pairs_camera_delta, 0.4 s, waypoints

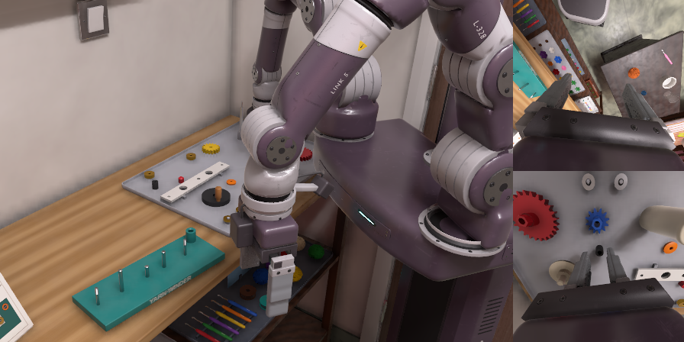R 16 -62 1546, -5 87 48, -41 42 -81, 31. L 9 155 773, -5 87 48, 36 47 -81, 94. Base. Camera 743, 5 -87 -48

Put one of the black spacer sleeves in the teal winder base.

R: position x=-2 y=+25 z=+11 | L: position x=+0 y=+0 z=+0 rotation rx=+0.0 ry=+0.0 rz=+0.0 | base forward=+0 left=+0 turn_left=+0.0
